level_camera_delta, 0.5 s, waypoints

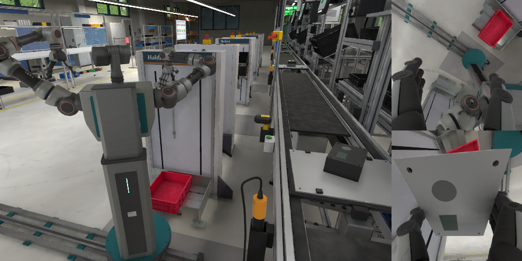R -218 372 1784, -11 98 14, -54 6 -84, 116, tips 0 -68 145, 23 66 147, 0 66 147, -23 66 147. L -815 240 1437, 0 100 0, 98 0 21, 126, tips 0 76 145, 23 -74 147, 0 -74 147, -23 -74 147. Base. Camera 1524, -1 39 92, 100 1 0

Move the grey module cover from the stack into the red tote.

R501500500500500500485t500536503i500475503m500476503r500476503 L501500500500500500500 B504505536
